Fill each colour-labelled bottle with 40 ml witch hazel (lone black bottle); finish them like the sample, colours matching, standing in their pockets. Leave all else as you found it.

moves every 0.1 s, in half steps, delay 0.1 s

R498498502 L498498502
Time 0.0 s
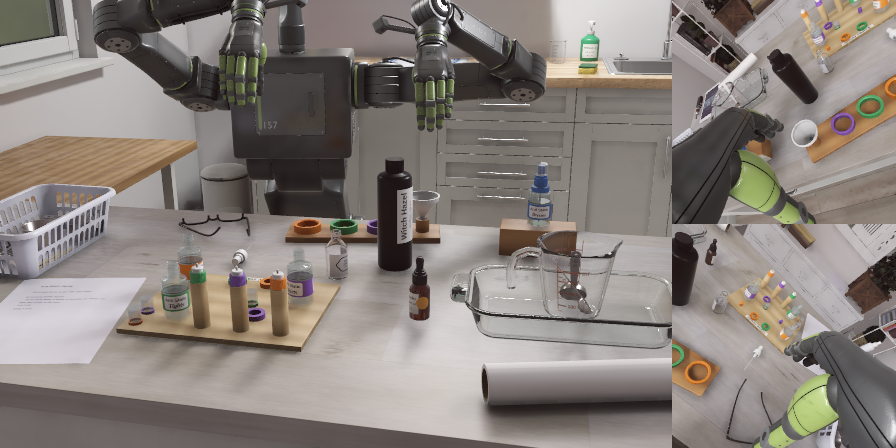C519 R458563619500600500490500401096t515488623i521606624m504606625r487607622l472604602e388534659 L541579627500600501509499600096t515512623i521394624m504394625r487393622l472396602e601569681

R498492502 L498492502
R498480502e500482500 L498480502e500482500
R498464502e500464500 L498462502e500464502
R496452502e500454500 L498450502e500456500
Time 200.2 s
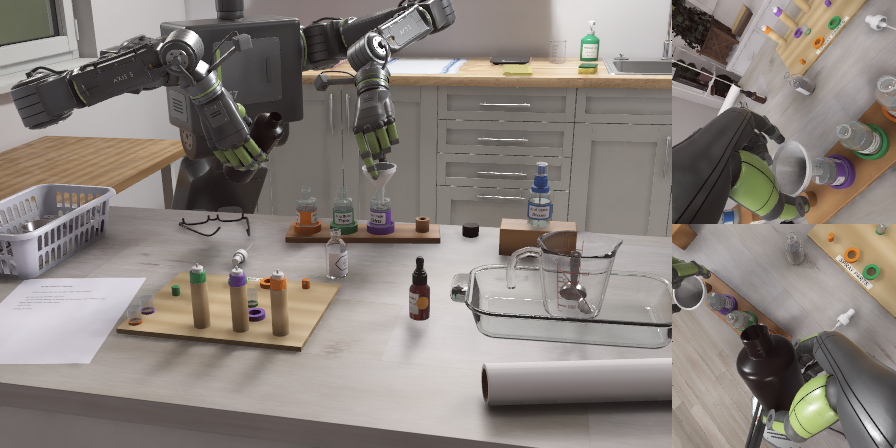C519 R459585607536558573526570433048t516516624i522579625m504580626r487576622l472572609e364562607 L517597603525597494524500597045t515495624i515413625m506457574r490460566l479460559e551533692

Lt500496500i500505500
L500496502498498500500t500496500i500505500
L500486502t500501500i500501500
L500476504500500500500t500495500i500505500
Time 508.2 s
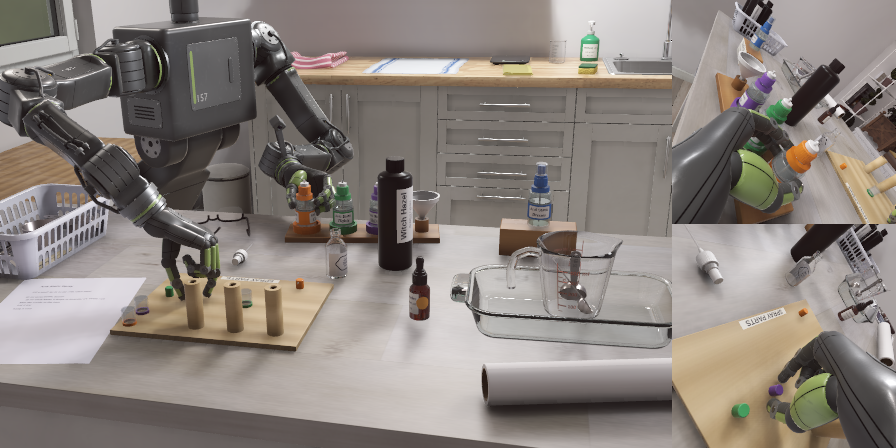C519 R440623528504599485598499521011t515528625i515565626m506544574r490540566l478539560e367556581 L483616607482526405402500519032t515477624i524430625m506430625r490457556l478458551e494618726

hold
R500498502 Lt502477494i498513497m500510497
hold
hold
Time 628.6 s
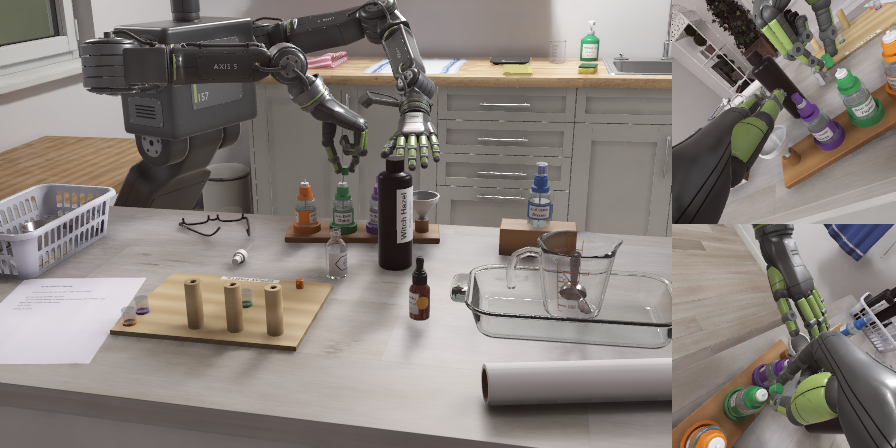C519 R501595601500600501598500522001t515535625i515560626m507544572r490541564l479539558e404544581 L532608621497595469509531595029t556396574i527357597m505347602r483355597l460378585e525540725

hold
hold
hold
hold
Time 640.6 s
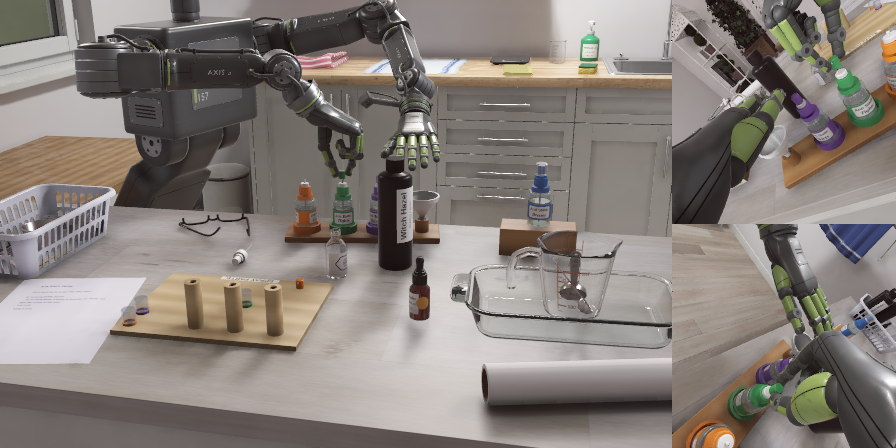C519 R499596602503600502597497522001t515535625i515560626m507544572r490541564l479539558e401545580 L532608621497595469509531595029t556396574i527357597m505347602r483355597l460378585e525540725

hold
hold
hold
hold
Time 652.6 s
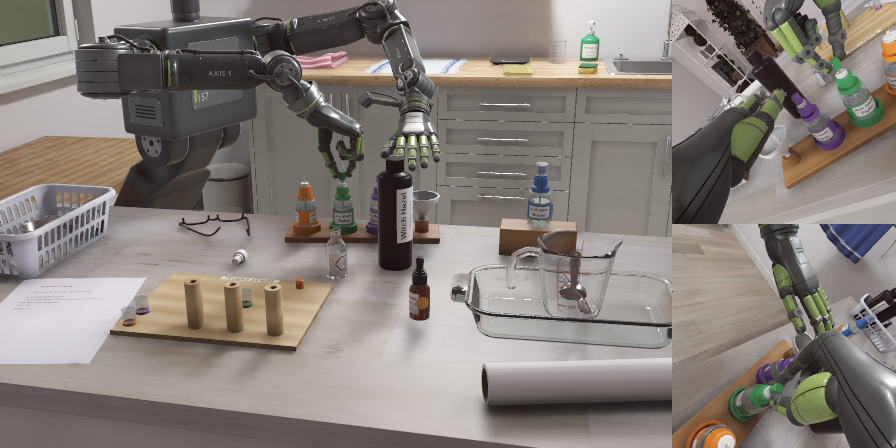C519 R500597602503600502597497522001t515535625i515560626m507544572r490541564l479539558e401546580 L532608621497595469509531595029t556396574i527357597m505347602r483355597l460378585e525540725

hold
hold
hold
hold
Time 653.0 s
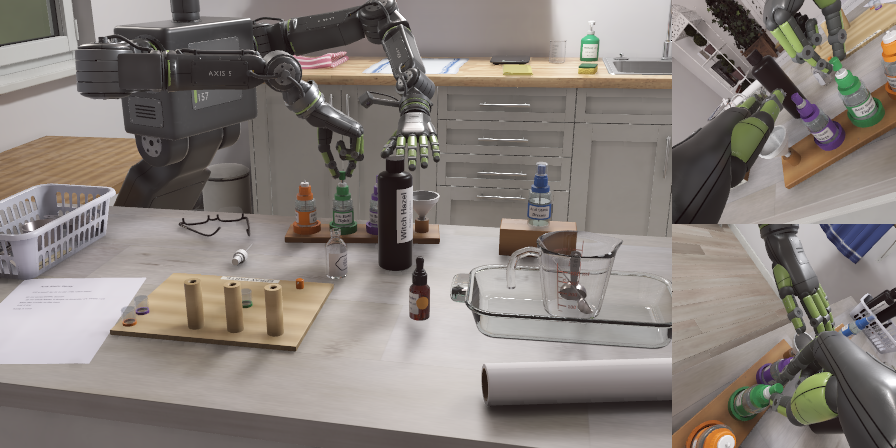C519 R500597602503600502597497522001t515535625i515560626m507544572r490541564l479539558e401546580 L532608621497595469509531595029t556396574i527357597m505347602r483355597l460378585e525540725

hold
hold
hold
hold
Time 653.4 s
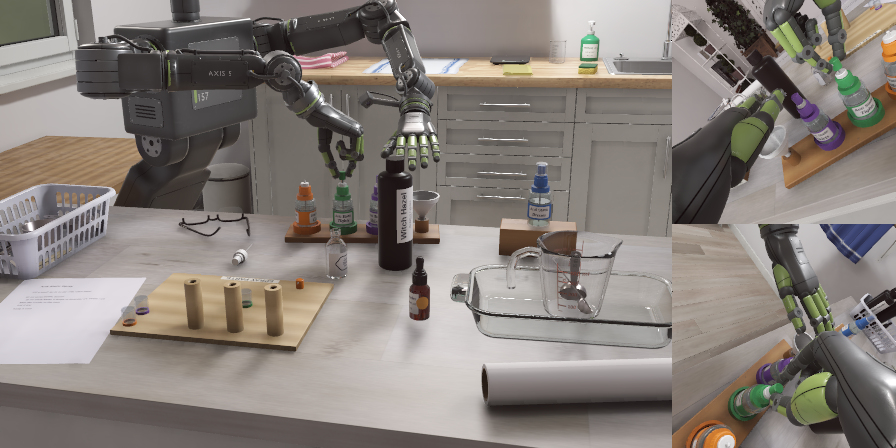C519 R500597602503600502597497522001t515535625i515560626m507544572r490541564l479539558e401546580 L532608621497595469509531595029t556396574i527357597m505347602r483355597l460378585e525540725

Rt500501500i500498500
Rt500501500i500499500
Rt500498500i500502500
Rt500496500i499504500
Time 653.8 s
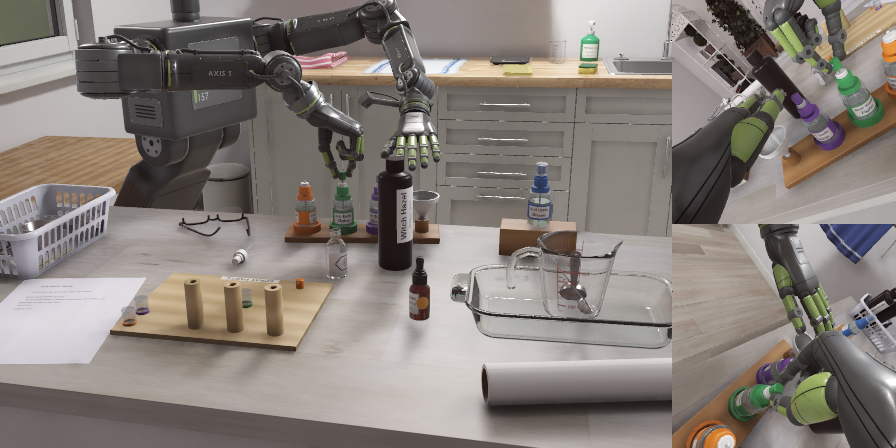C519 R500597602503600502597497522002t515535625i515560626m507544572r490541564l479539558e401545580 L532608621497595469509531595029t556396574i527357597m505347602r483355597l460378585e525540725

Rt500492499i499507499
Rt500494500m500500501r500500501l500500501
Rt500497500i500503499m500500502l500500502
Rr500500501
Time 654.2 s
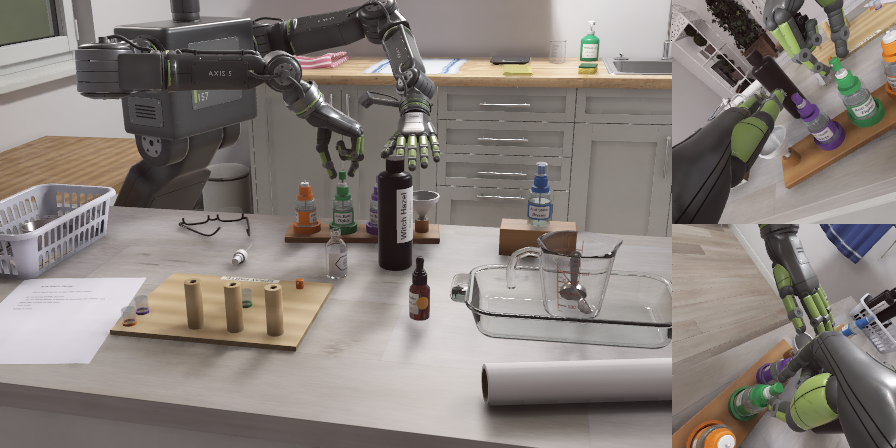C519 R500597602503600502597497522009t515530624i515564626m507544572r490541564l479539558e401546580 L532608621497595469509531595029t556396574i527357597m505347602r483355597l460378585e525540725

Ri500499500r500500501
hold
hold
hold
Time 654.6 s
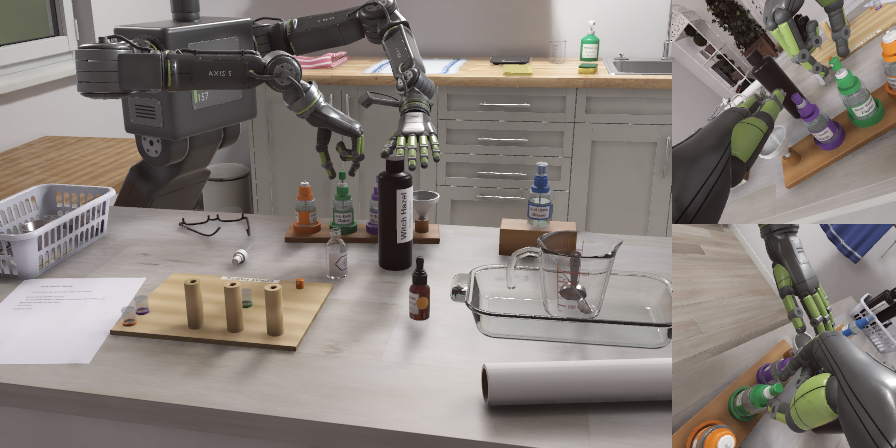C519 R500597602503600502597497522011t514528625i515566625m507544574r490540566l479539559e401546580 L532608621497595469509531595029t556396574i527357597m505347602r483355597l460378585e525540725

hold
hold
hold
hold
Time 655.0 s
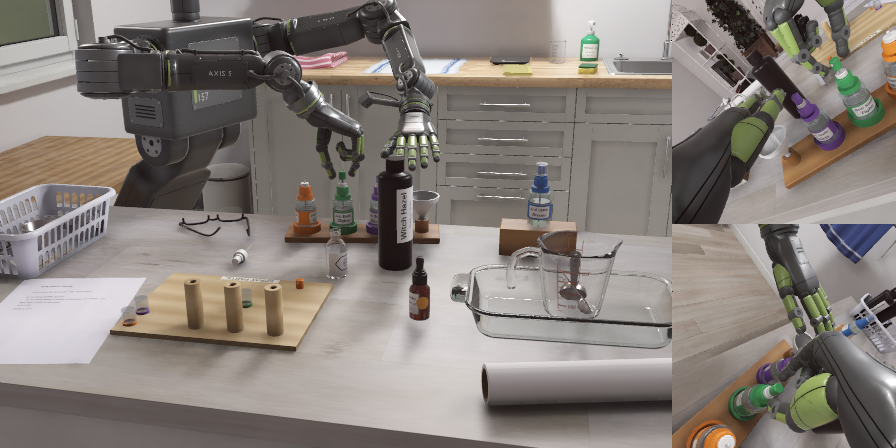C519 R500597602503600502597497522011t514528625i515565625m507544574r490540566l479539559e401546580 L532608621497595469509531595029t556396574i527357597m505347602r483355597l460378585e525540725

hold
hold
hold
hold
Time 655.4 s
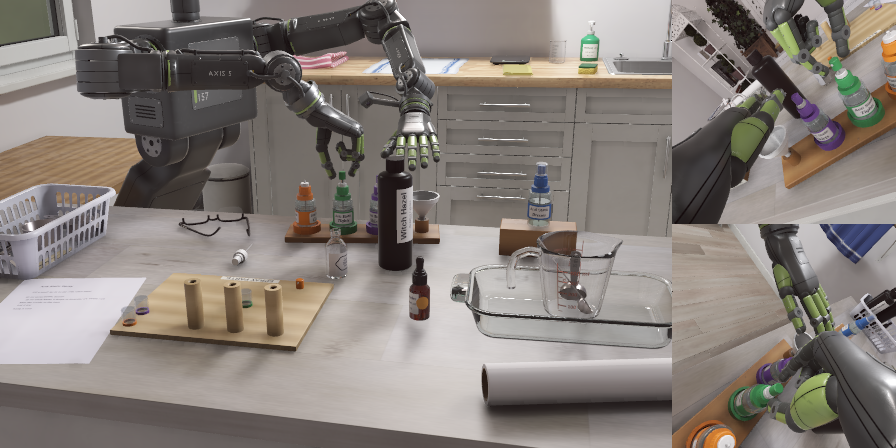C519 R500597602503600502597497522011t514528625i515565625m507544574r490540566l479539559e401546580 L532608621497595469509531595029t556396574i527357597m505347602r483355597l460378585e525540725

hold
hold
hold
hold
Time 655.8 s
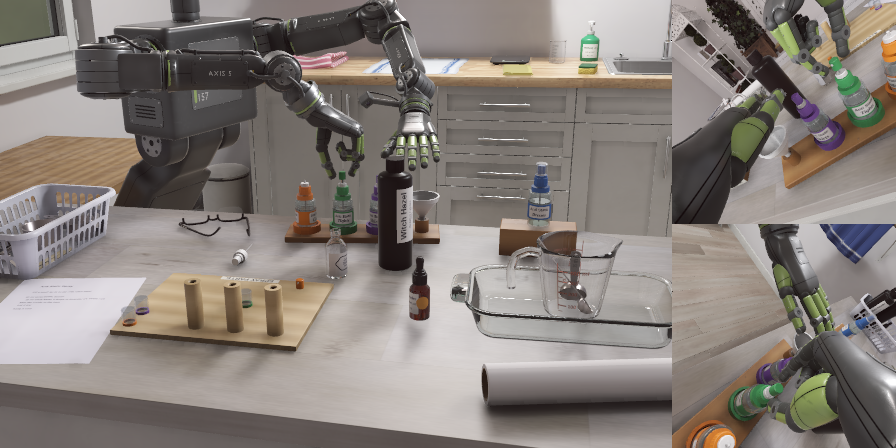C519 R500597602503600502597497522011t514528625i515565625m507544574r490540566l479539559e401546580 L532608621497595469509531595029t556396574i527357597m505347602r483355597l460378585e525540725

hold
hold
hold
hold
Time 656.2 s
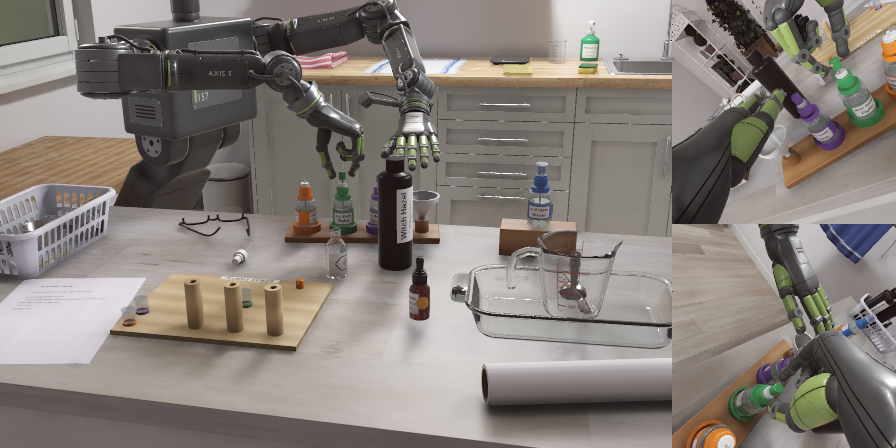C519 R500597602503600502597497522011t514528625i515565625m507544574r490540566l479539559e401546580 L532608621497595469509531595029t556396574i527357597m505347602r483355597l460378585e525540725

hold
hold
hold
hold
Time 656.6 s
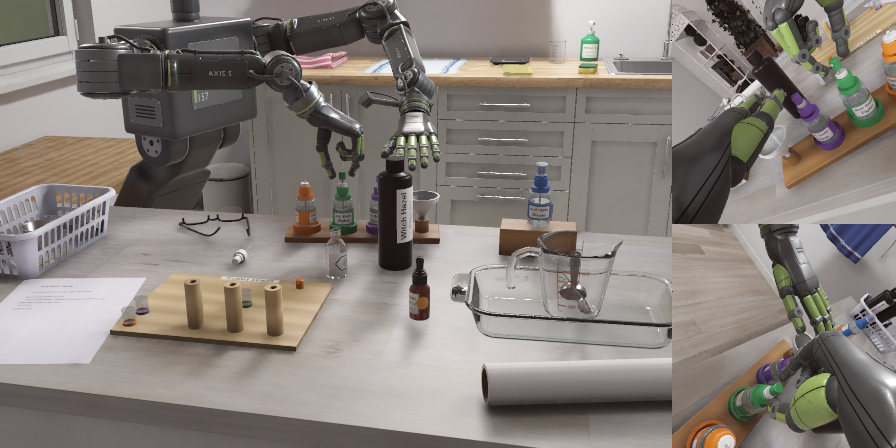C519 R500597602503600502597497522011t514528625i515565625m507544574r490540566l479539559e401546580 L532608621497595469509531595029t556396574i527357597m505347602r483355597l460378585e525540725

hold
hold
hold
hold
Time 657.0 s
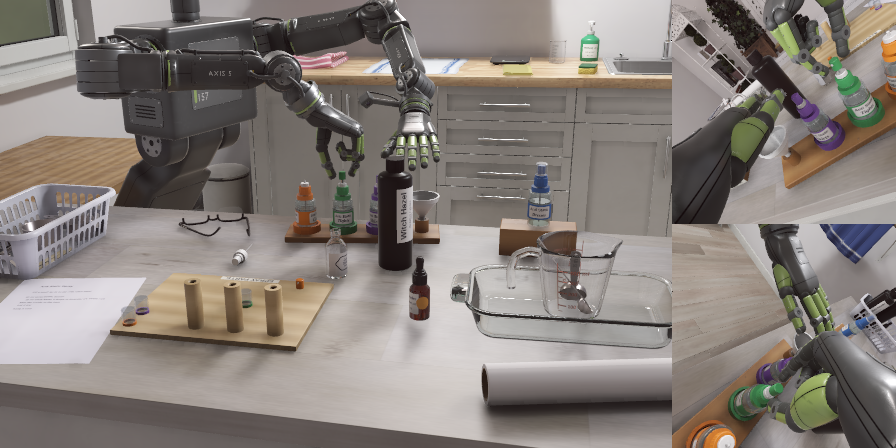C519 R500597602503600502597497522011t514528625i515565625m507544574r490540566l479539559e401546580 L532608621497595469509531595029t556396574i527357597m505347602r483355597l460378585e525540725

hold
hold
hold
hold
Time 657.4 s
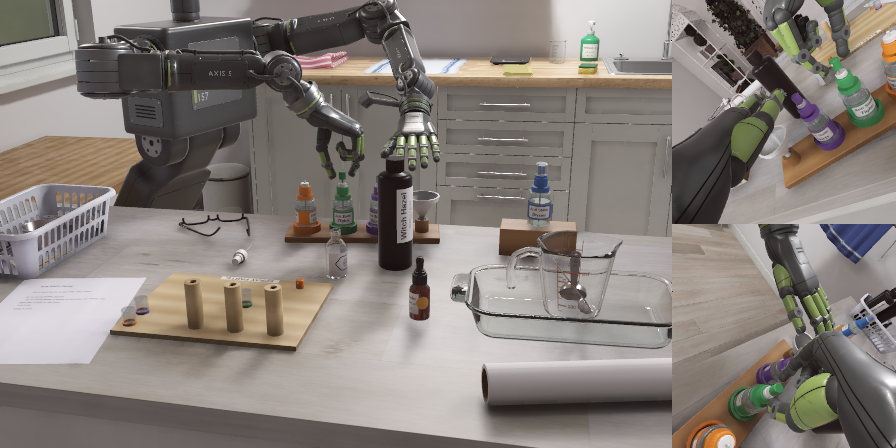C519 R500597602503600502597497522011t514528625i515565625m507544574r490540566l479539559e401546580 L532608621497595469509531595029t556396574i527357597m505347602r483355597l460378585e525540725

hold
hold
hold
hold
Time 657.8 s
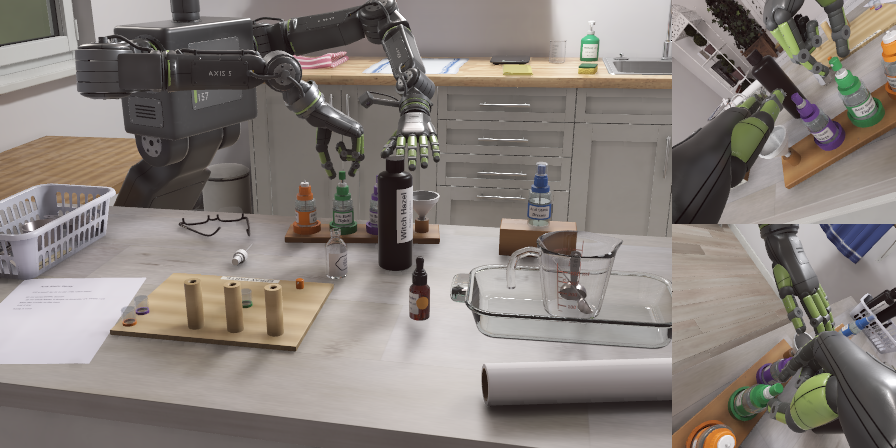C519 R500597602503600502597497522011t514528625i515565625m507544574r490540566l479539559e401546580 L532608621497595469509531595029t556396574i527357597m505347602r483355597l460378585e525540725

hold
hold
hold
hold
